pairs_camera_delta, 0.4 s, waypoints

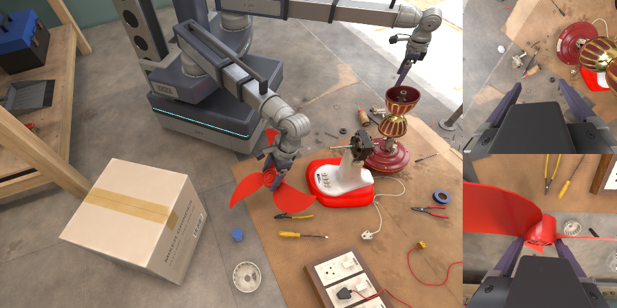R 124 81 820, -16 62 77, 25 78 -58, 62. L 696 -316 1038, 10 57 81, -44 76 -48, 80. Camera 1060, -10 -57 -81

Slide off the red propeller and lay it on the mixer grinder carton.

R: position x=-93 y=+20 z=-66 rotation rx=-7.9 ry=-22.3 rz=+11.6 grip=-10 | L: position x=+0 y=+0 z=+0
